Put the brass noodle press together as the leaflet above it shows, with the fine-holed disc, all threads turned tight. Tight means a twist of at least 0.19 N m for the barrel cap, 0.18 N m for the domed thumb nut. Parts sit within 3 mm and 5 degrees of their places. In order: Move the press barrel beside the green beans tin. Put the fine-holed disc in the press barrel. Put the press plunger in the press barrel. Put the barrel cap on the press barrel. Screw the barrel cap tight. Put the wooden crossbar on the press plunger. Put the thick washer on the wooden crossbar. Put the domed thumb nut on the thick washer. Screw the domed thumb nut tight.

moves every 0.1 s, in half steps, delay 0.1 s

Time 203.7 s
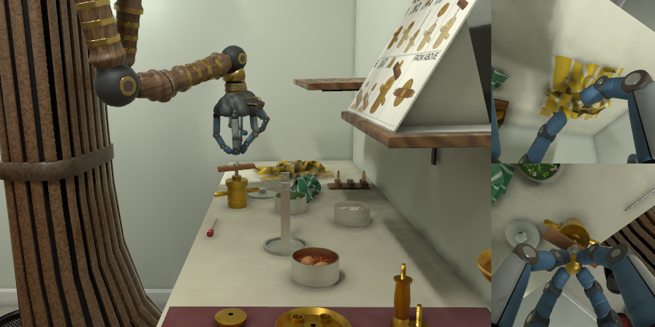C511 R491559611500600500400500497020t500480677i520500677m500520677r480500677e419505537 L505560704524595519409515539033t500527663i643500660m500474663r354500658e392503653

R499514496
R499516496
R499514498
R499510498
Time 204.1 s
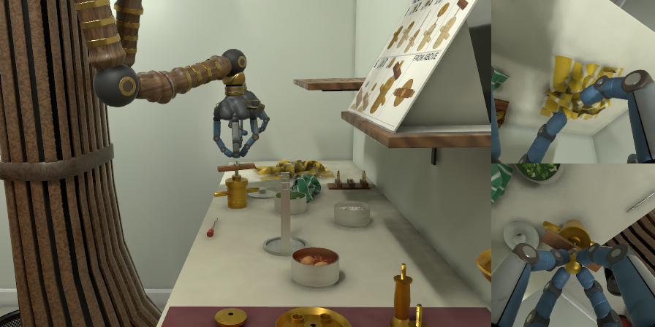C511 R491563611500600500400500497020t500480677i520500677m500520677r480500677e419505536 L505560704524595519409515539033t500527663i643500660m500474663r354500658e392503653

R498506499
hold
R498500499
hold
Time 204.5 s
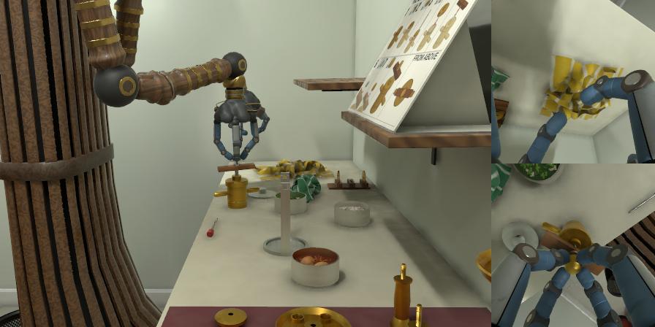C511 R491564611500600500400500497020t500480677i520500677m500520677r480500677e419505536 L505560704524595519409515539033t500527663i643500660m500474663r354500658e392503653

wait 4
R498502499
R498506499
R498506499
R498506499t500512493
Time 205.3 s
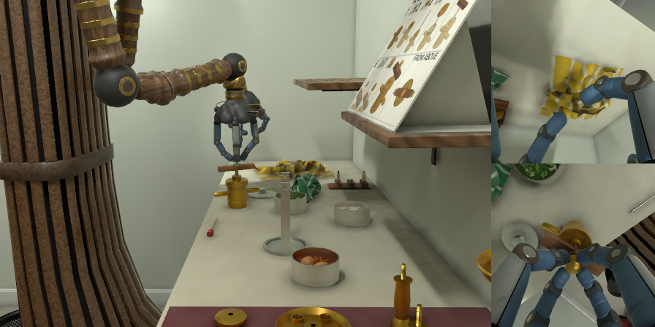C511 R491565611500600500400500497020t500480677i520500677m500520677r480500677e419505536 L505560704524595519409515539033t500527663i643500660m500474663r354500658e392503653

hold
hold
hold
R498500499500512500500t500511494i485501492m502486493r515498491
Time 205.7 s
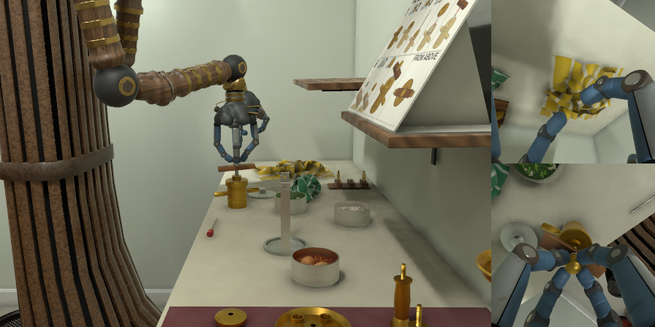C511 R491566611500600500400500497020t500480677i520500677m500520677r480500677e419505536 L505560704524595519409515539033t500527663i643500660m500474663r354500658e392503653

R498502499500534500500t500510494i486501492m502487493
R498502499500550500500t500510495i486501493r514497493
R499502496500560500500t500509495i487501493m501488494
R499504496500564500500r513497493
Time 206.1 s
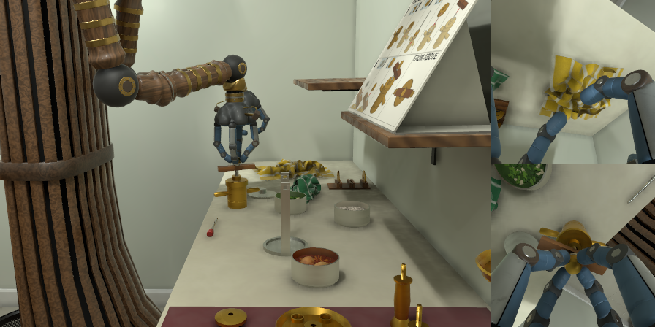C511 R491567611500600500403500525020t500480677i521500677m501520677r480500677e419505536 L505560704524595519409515539033t500527663i643500660m500474663r354500658e392503653

R498504499500564500500
R498504499500564500500
R498504499500564500500
R497502497498564501500
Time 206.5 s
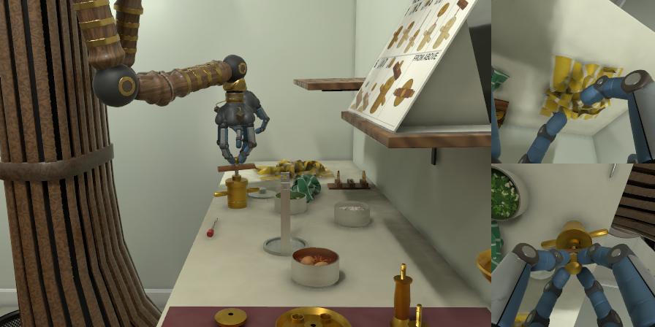C511 R491567611500600500427500568020t500480677i521500677m501520677r480500677e419505537 L505560704524595519409515539033t500527663i643500660m500474663r354500658e392503653

R497502497498566501500
R498504499500566500500
R498504499500564500500
R497502497500564500500
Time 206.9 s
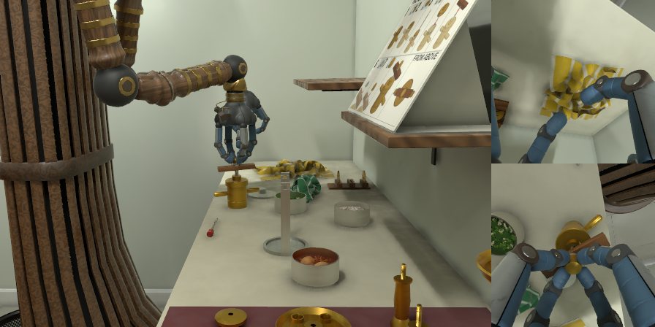C511 R491567611500600499468500595020t500480677i521500677m501520677r480500677e419505537 L505560704524595519409515539033t500527663i643500660m500474663r354500658e392503653

R497502497500564500500
R498502499500564500500
R498502499500564500500
R498504499500564500500
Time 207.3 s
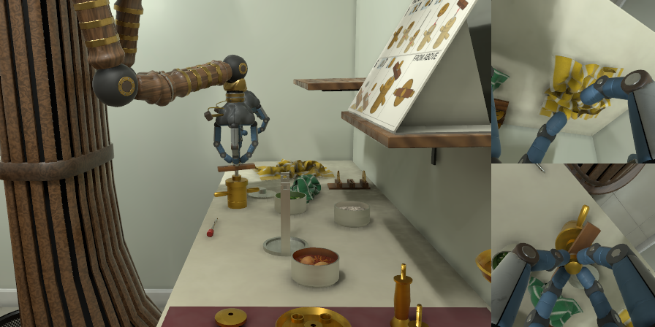C511 R491567611499600500517500599020t500480677i521500677m501520677r480500677e418505537 L505560704524595519409515539033t500527663i643500660m500474663r354500658e392503653

R498504499500566500500
R498502499500566500500
R498502499500564500500
R498502499500564500500
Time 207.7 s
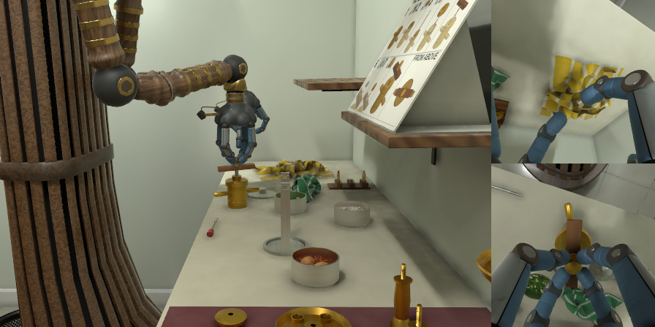C511 R491567611499600500562501578020t500480677i521500677m501520677r480500677e418505538 L505560704524595519409515539033t500527663i643500660m500474663r354500658e392503653

R498502499500564500500
R498502499500564500500
R499502498502564499500
R498502499502566499500
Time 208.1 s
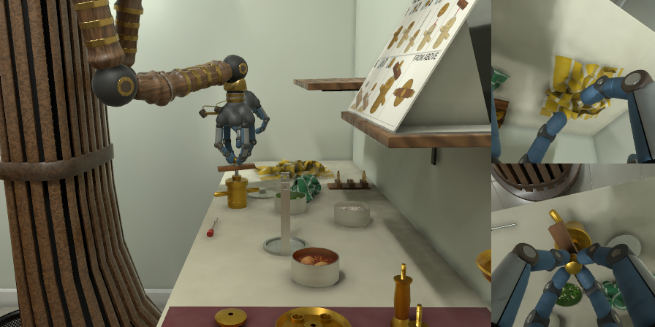C511 R491567611499600500592501540020t500480677i521500677m501520677r480500677e418505538 L505560704524595519409515539033t500527663i643500660m500474663r354500658e392503653

R498502499500566500500t500509496m500489495r512497494
R498502499500564500500
R498502499500564500500
R498504499500564500500
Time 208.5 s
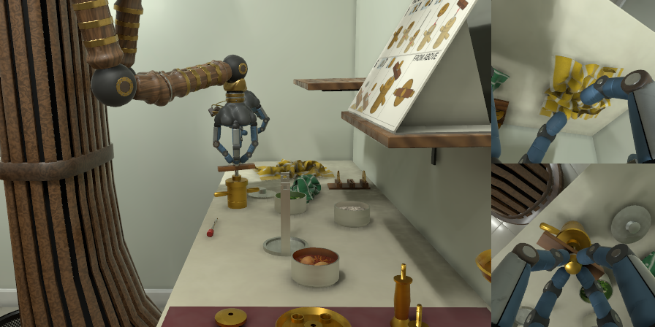C511 R491567611500600501600501491020t500480678i521500677m500520678r480500678e417505538 L505560704524595519409515539033t500527663i643500660m500474663r354500658e392503653

R498504499500564500500
R498502499500564500500
R499504498499564498500
R499504498499566498500
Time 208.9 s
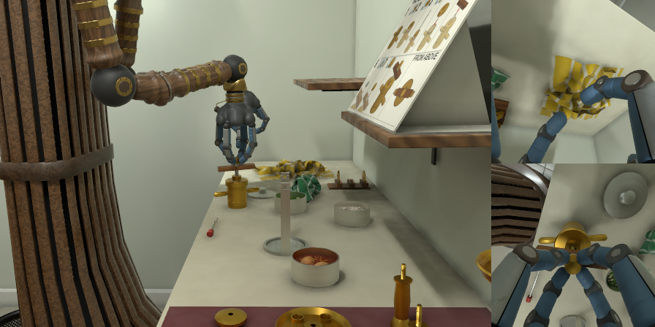C511 R491567611500600501583501445020t500480678i520500677m500520678r480499678e417505538 L505560704524595519409515539033t500527663i643500660m500474663r354500658e392503653

R498502499500566500500t500509495i488502494r513498493
R498502499500564500500
R499504498500564500500
R499504498500564500500
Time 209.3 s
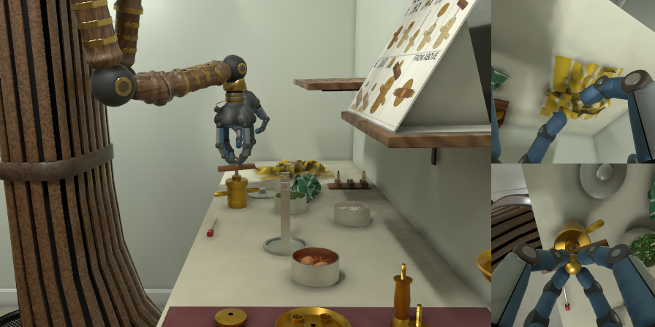C511 R491567611500600500547500412020t500480677i520500677m500520678r480499678e417505539 L505560704524595519409515539033t500527663i643500660m500474663r354500658e392503653

R498502499500564500500
R498502499499566498500
R499502498499566498500
R499500498502564499500i488500494m502489494
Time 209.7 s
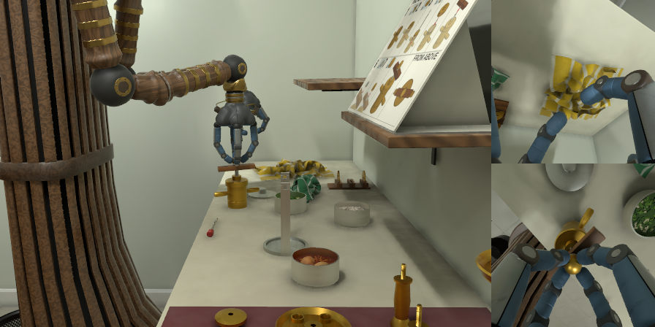C511 R491567611500600500499500400020t500480677i520501677m500520678r480499678e416505539 L505560704524595519409515539033t500527663i643500660m500474663r354500658e392503653

R499502498502564499500
R498502499500556500500
R498502499500532500500
R499502498
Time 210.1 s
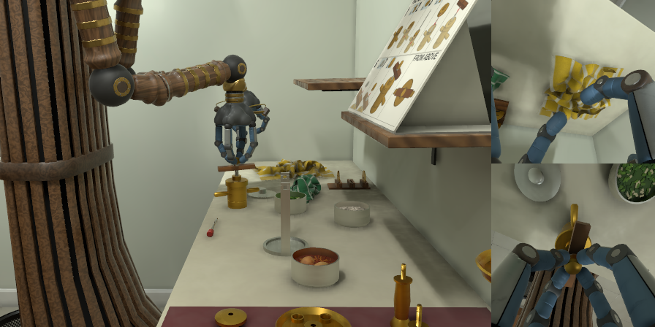C511 R491567611500600500457500410020t500480677i520500677m500520678r480500678e416505539 L505560704524595519409515539033t500527663i643500660m500474663r354500658e392503653

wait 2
Lt500499501i502500498m500500501r502500501
Lt500490504i485499511m500500508r520499515
Lt500469506i445497529m499499519r558498531
Lt500453498i411495529m499498521r593497530
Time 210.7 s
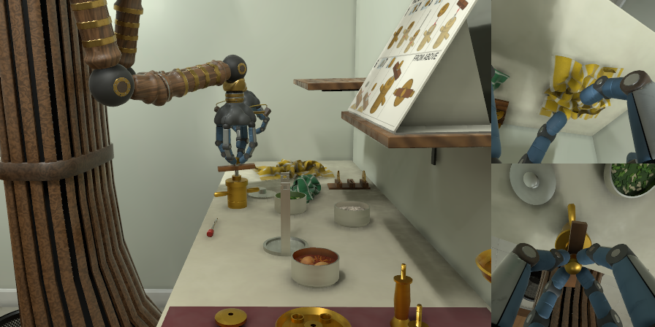C511 R491567611500600500455500410020t500480677i520500677m500520678r480500678e416505539 L505560704524595519409515539029t500521666i634500668m500473668r364499666e392503653

Lt500457493i422496518m499496517r589497519
Lt500474491i440497504m500492509r559498505
Lt500490495i467499498m500502502
Lt500496497i487500498m500502500r515500497
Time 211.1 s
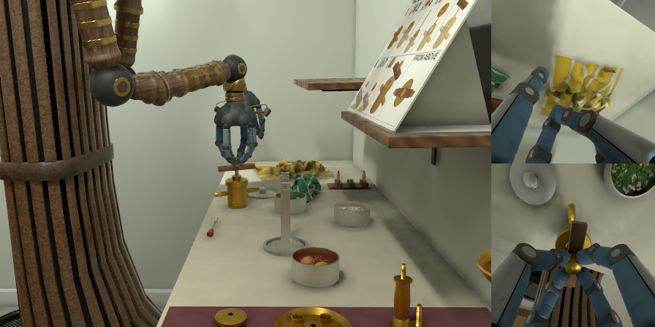C511 R491567611500600500456500410020t500480677i520500677m500520678r480500678e416505539 L505560704524595519409515539000t500474662i546495692m499465689r456496692e392503653

Lt500502502i492501494m500507494r515501492
Lt500509507i491503479m500507477r512502477
Lt500525516i495504456m501504456r506503456
Lt500522514i503504452m501497453r491503450
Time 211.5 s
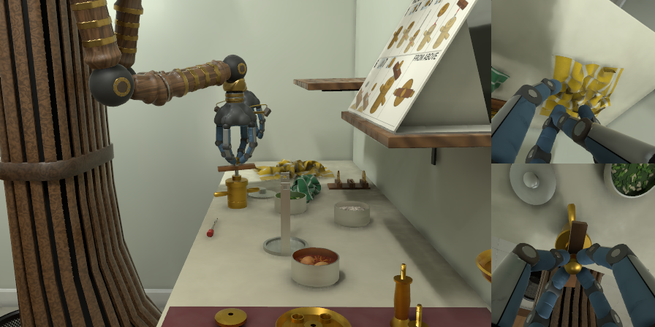C511 R491567611500600500456500410020t500480677i520500677m500520678r480500678e416505539 L505560704524595519409515539000t500474662i527497678m499469679r478498676e392503653

Lt500518511i510502464m501499460r488502469
Lt500511506i504501482m500497483
Li505500496m500495496r494500497
Li502500498m500498497r497500496
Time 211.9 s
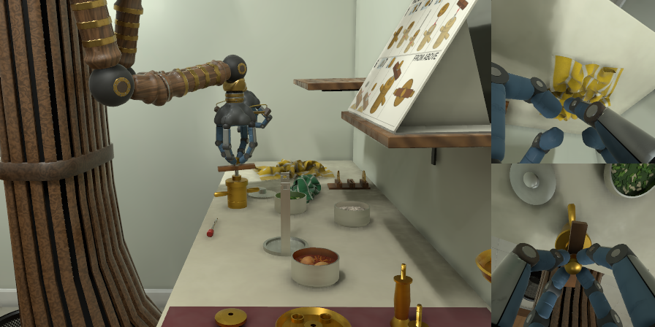C511 R491567611500600500456500410020t500480677i520500677m500520678r480500678e416505539 L505560704524595519409515539010t500497677i532500633m500467635r468500636e392503653

R498498499500500500500
hold
Lr500500499
Rr513499493
